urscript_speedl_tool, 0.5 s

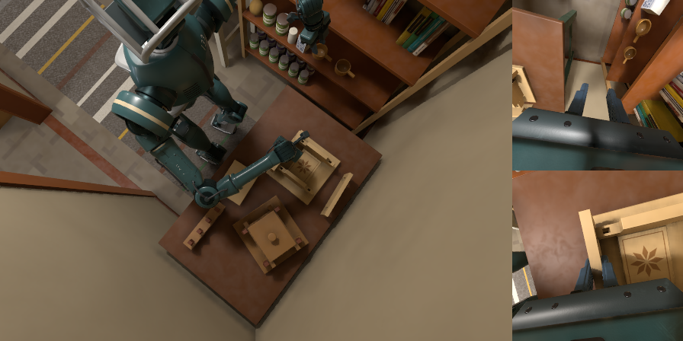R 146 1084 239, 22 93 28, 78 0 -62, 16. L 238 936 597, 34 94 -7, 59 -15 80, 34. Base. Camera 1152, 0 99 13, 100 0 0

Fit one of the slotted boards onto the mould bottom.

speedl(in_tool([0.000, 0.061, 0.000, 0.00, 0.00, 0.00]), a=5) # right
rq_move(255) # right
speedl(in_tool([0.000, 0.000, 0.000, 0.00, 0.00, 0.00]), a=5) # left
rq_move(175) # left
set_base([0.000, 0.000, 0.000])
